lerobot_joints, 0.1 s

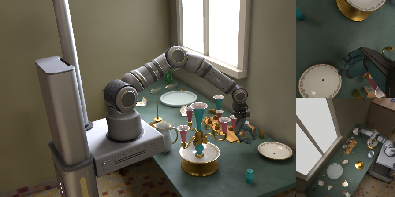R joints -5 63 -30 75 31 42 -164, 566 -177 69, 49 -53 -69, -48 50 -72, 13, tips 13 26 105, 20 52 105, 5 52 105. Torso joints 566. Base. Camera -346 -953 761, 44 81 -38, 86 -50 -7
{"j1.pos": -4.7, "j2.pos": 62.9, "j3.pos": -29.7, "j4.pos": 74.9, "j5.pos": 30.8, "j6.pos": 42.4, "j7.pos": -164.2, "grip.pos": 17, "thumb_x.pos": 12.5, "thumb_y.pos": 26.3, "thumb_z.pos": 104.6, "index_x.pos": 19.8, "index_y.pos": 52.4, "index_z.pos": 105.2, "middle_x.pos": 5.3, "middle_y.pos": 52.2, "middle_z.pos": 105.2, "t1.pos": 566.1, "forward.pos": 0.0, "left.pos": 0.0, "turn_left.pos": 0.0}

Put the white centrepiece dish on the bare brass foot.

{"j1.pos": -1.5, "j2.pos": 65.1, "j3.pos": -25.3, "j4.pos": 72.7, "j5.pos": 26.8, "j6.pos": 39.4, "j7.pos": -163.2, "grip.pos": 17, "thumb_x.pos": 12.5, "thumb_y.pos": 26.6, "thumb_z.pos": 104.7, "index_x.pos": 19.9, "index_y.pos": 52.5, "index_z.pos": 105.4, "middle_x.pos": 5.3, "middle_y.pos": 52.4, "middle_z.pos": 105.3, "t1.pos": 565.4, "forward.pos": 0.0, "left.pos": 0.0, "turn_left.pos": 0.0}
